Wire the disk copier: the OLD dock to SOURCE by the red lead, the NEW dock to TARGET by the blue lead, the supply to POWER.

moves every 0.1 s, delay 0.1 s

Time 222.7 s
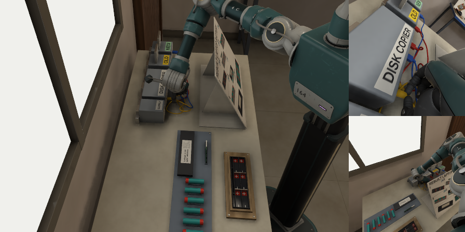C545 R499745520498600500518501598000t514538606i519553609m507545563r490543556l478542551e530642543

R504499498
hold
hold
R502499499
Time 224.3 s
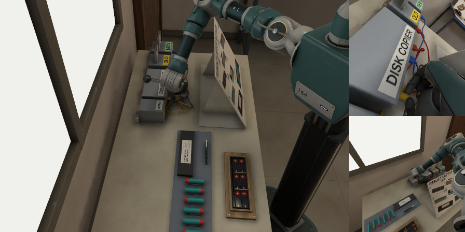C545 R497745521499600500518500598000t510538606i519554609m507545563r490543556l478542551e530643542

R503498497t509512493i503486491
R505498497
R506498498
R506499498
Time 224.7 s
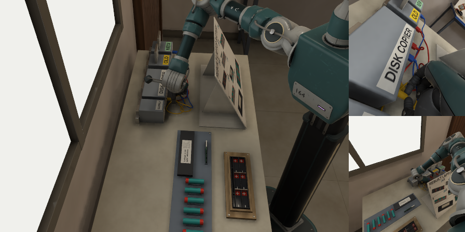C545 R498745520498600500518501598000t514537607i519553609m507545563r490543556l478542551e530642543

hold
R502499499
hold
hold
R499499500
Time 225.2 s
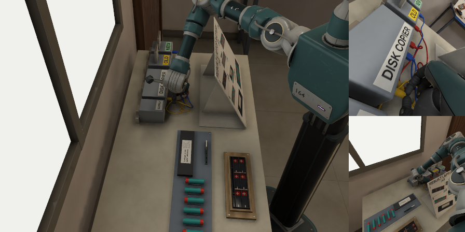C545 R499745520498600500518501598000t516537607i519552609m507545563r490543556l478542551e531642543

R495499500
R492499500
R490499501
R489499500
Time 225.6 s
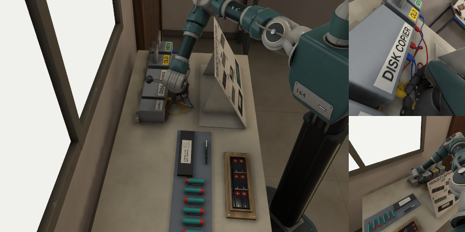C545 R499745520499600500518500598000t515537606i519553609m507545563r490543556l478542551e531642543

R488498500
R488498499
hold
hold
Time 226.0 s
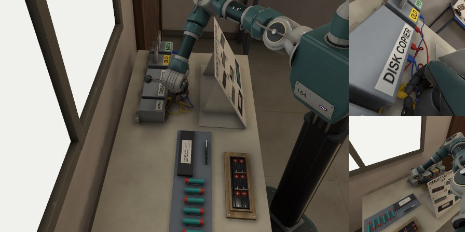C545 R498745521499600500518500598000t514538606i519553609m507545563r490543556l478542551e531643543

hold
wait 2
R488498497500501501500
R488498496500502501500
R487498495500502501500
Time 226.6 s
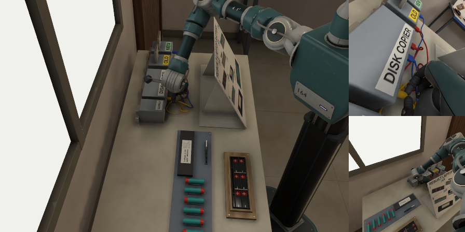C545 R498745520499600500520500598000t513538606i519554609m507545563r490543556l478542551e530643542

R486498495500502502500
hold
R488499496
R488499497
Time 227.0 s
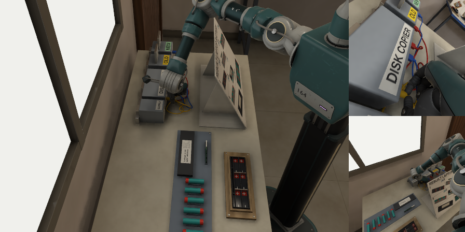C545 R497745520499600501522500598000t514539606i519554609m507545563r490543556l478542551e530644542

hold
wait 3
R492499498499498501500
R497499499
R501499500500497501500
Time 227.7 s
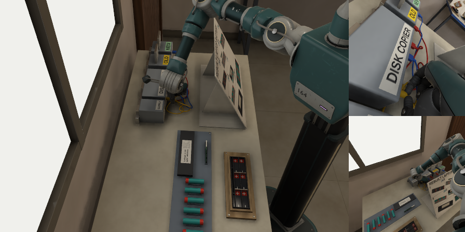C545 R497745520498600500521500598000t514538606i519554609m507545563r490543556l478542551e530643542

R504499500500497500500
R505499500500498500500
R506499499
R506499499
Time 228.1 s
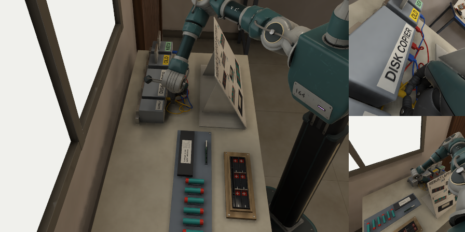C545 R498745519498600500518501598000t516538607i519553609m507545563r490543556l478542551e530642543

hold
hold
hold
R502499500500500500500 B500500500
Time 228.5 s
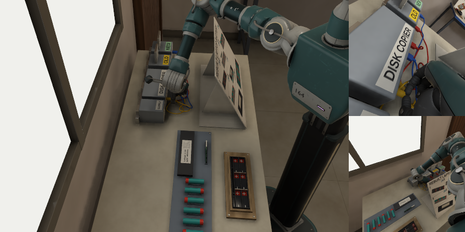C545 R498745519498600500518501598000t517537607i519552609m507545563r490543556l478542551e530642543

hold
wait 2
R501499500
hold
hold
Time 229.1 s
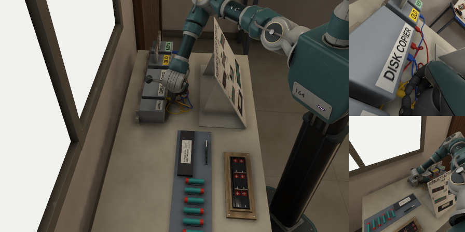C545 R498745519498600500518501598000t517537607i519552609m507545563r490543556l478542551e530642543

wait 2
Rt501508495i501494494m500499503r500499502l500499501
Rt501499499i500504498m500498507r500498506l501498505
Rt501494501i499510499m499499510r500497508l500499505
Rt501493501i499510500r500499504l500499504
Rt500493501m500501504r500500502
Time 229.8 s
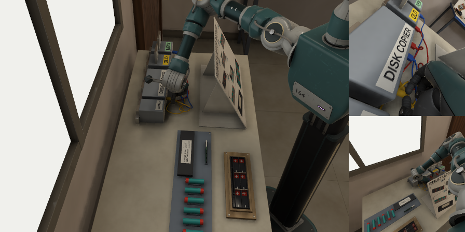C545 R498745519498600500518501598000t517536606i519557607m506543570r490541562l479540555e530642543

R501500499t500497500i500502500m500500502r500500502l500500502
Rm500500501
R502498499t500501500r500500502
R504490500r500500501l501500501
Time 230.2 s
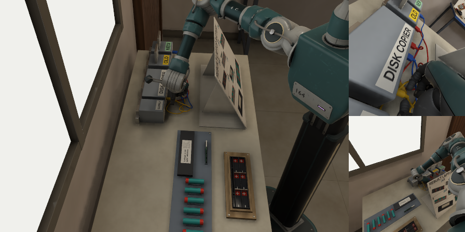C545 R498745519498600500518501598009t518530607i518563608m506543574r490541565l478540558e530642543

R506483499t500503499i500498500l501499502
R506482491500502500500t500503498i500497499m500500499l501499501
R504485482500503499500t500502500i500498500m500501500
R502492473500505499500t500502499i500497499m500500499
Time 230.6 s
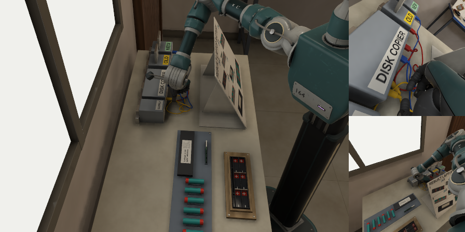C545 R500739517498600500520501598005t518533606i518561607m506543574r490541566l479539559e531640543

R502500471500505498500t500506497i501493497m500500497r500500497l500500498
R501511476500505499500t500500499i500499500m500500501r500499500l500500501
R500517485t500498501i500502501r500500501l500500501
R500519494i499504502
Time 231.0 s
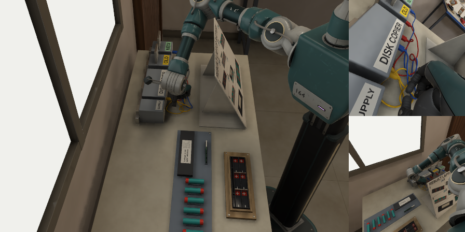C545 R501740507500600500526500597000t518536604i519558606m506543573r490540565l479539559e527648539

R501516499500500500500t500498502
R501509501
hold
hold
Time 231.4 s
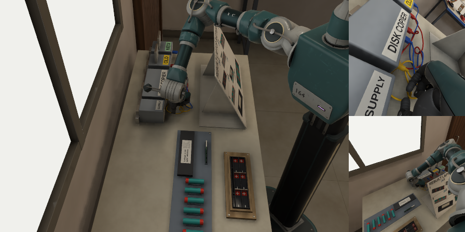C545 R500746507500600500526500596005t518533606i518561608m506544574r490540566l479539560e526650538

hold
R501501499
R501503500500501500500
R502505500
R502506500
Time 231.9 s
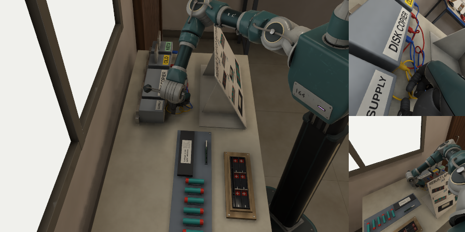C545 R500747507500600500527500596005t518533607i518561608m506544574r490540566l479539560e526651538

R501506499
R501505500
R501505500
R501506500
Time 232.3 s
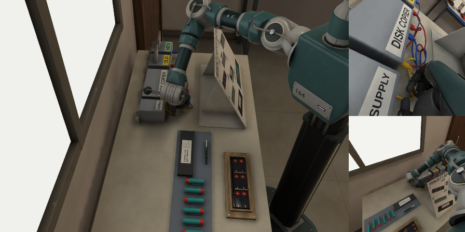C545 R500749507500600500527500596005t518533607i518561608m506544574r490540566l479539560e525653537

R501506500
R502506500
R502505500
R501505500
